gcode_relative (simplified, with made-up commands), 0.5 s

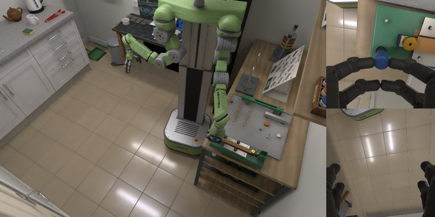R 22 -514 143, 0 0 -100, 95 -31 0, 126, tips 18 -74 147, 18 74 147, -18 74 147, -18 -74 147. L 485 280 98, 0 0 -100, 4 100 0, 17, tips 19 17 131, 18 -16 131, -18 -8 127, -18 8 127. Base. Camera 1246 241 1341, -57 -24 -79, -34 94 -4

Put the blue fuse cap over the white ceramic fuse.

T2 G91 G1 X0.7 Y-0.4 Z-14.2 A0.0 B0.0 C0.0 S2.1
T2 M100 (thumb) 0.0 3.2 1.9
T2 M100 (index) 0.0 -4.1 2.2
T2 M100 (middle) 0.0 -2.5 1.1
T2 M100 (ring) 0.0 2.5 1.1
